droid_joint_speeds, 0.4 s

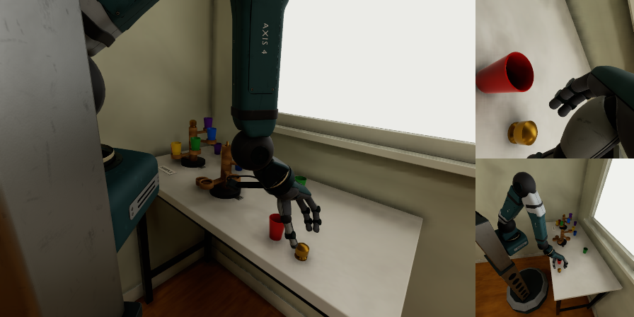R joints 73 35 143 -40 -36, 173 -395 59, -29 -29 -91, 71 -70 0, 63, tips 15 7 124, 21 85 125, 4 86 126. Torso joints 667. Base. Camera -238 -230 367, 94 -3 -33, -1 -100 6

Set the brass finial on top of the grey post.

[0.00, 0.14, -0.04, -0.10, 0.00, 0.46, 0.000, 0.015, 0.000, 0.000, -0.014, -0.001, 0.000, -0.014, 0.001, 0.000, 0.000, 0.000, 0.000]
